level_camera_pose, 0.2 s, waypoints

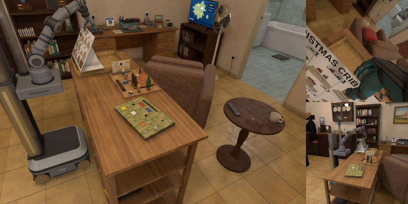R -525 430 1600, -35 92 -19, 80 40 44, 37, tips 12 15 104, 18 64 105, 4 64 105. Base. Camera 752, 2 58 82, 100 -4 0
R369607650465592481580540544037t500500500i500500500m500500500 B500500500

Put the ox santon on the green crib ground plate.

R382595637478595479568531566055t500491500i500509500m500509500
